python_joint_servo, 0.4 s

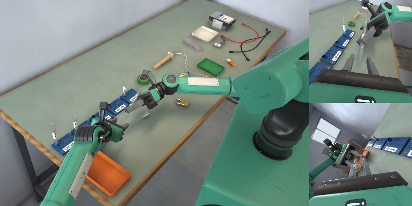R joints 4 61 -19 114 129 -36 -29, 521 -239 111, 41 89 -18, 57 -41 -71, 13. L joints 62 19 -80 98 -96 37 -24, 520 -176 91, 0 -86 -50, -100 1 0, 40. Torso joints 650. Camera 143 459 900, 27 -68 -68, -89 -45 10
right.servo_j([0.077, 1.059, -0.337, 1.994, 2.259, -0.632, -0.499])
right.gripper.move(0.013)
left.servo_j([1.074, 0.328, -1.390, 1.714, -1.672, 0.640, -0.426])
left.gripper.move(0.040)
torso.move(0.650)

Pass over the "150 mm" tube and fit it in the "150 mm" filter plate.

right.servo_j([0.238, 1.056, -0.445, 1.933, 2.196, -0.725, -0.482])
right.gripper.move(0.000)
left.servo_j([1.147, 0.376, -1.388, 1.749, -1.592, 0.769, -0.474])
